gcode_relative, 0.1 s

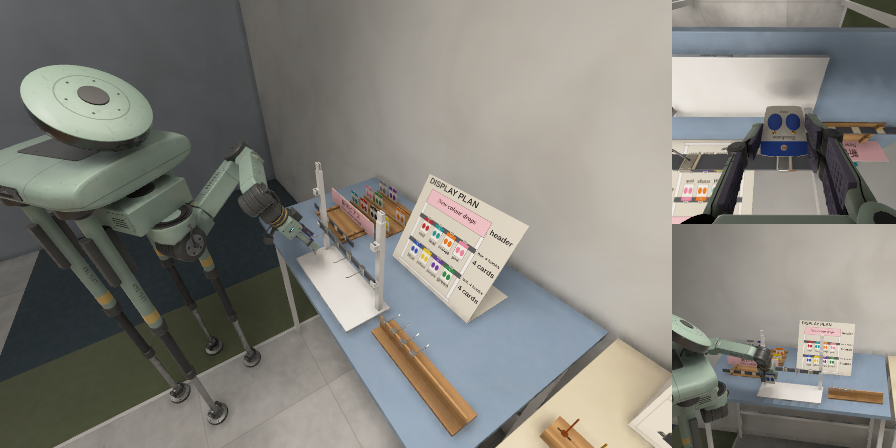R 590 164 126, 35 43 -84, -77 64 0, 51. Base. Camera 975 -492 747, -32 73 -60, 93 36 -7

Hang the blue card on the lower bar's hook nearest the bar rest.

G91 G1 X0.9 Y1.7 Z-0.7 A0.0 B0.0 C0.0 S45.4
